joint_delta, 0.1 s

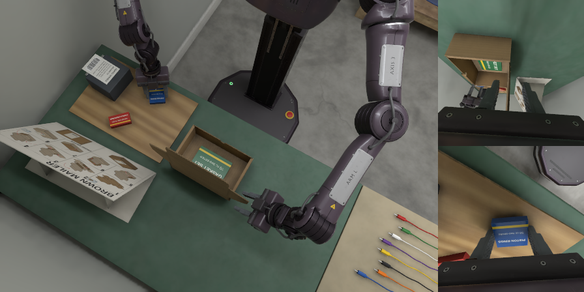R joints 48 68 -92 104 -35 -20 75, 389 -284 829, 20 15 -97, -59 81 0, 57. L joints 65 32 -74 40 -72 30 4, 596 184 957, 0 -71 -71, 100 0 0, 40. Torso joints 859. Base. Camera 773 167 1974, -27 -13 -95, -51 86 3

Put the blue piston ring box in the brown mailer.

R520532520548457497524497 L500501501501500500500500 B500500500
